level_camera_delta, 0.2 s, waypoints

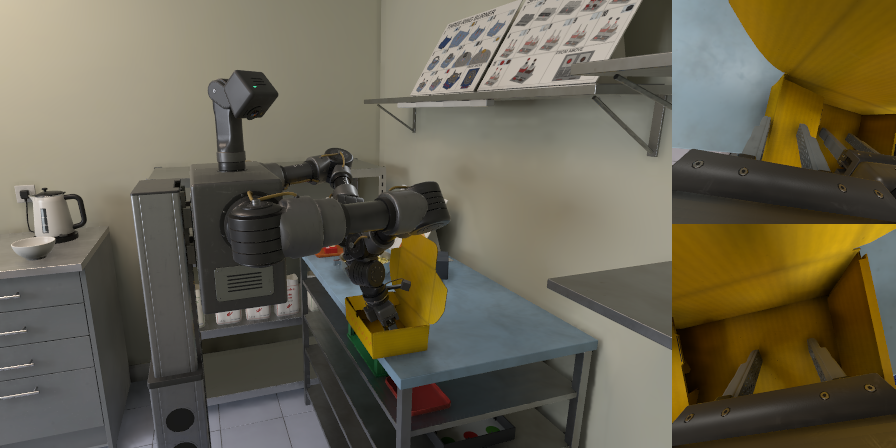R 151 612 1138, 36 93 10, 28 0 -96, 64. L 111 549 1281, 44 90 -7, 27 -21 -94, 37. Base. Camera 1479, 0 25 97, 100 1 0

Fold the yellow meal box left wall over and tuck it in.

R500513499499499502501 L505524504522500504485 B500500500
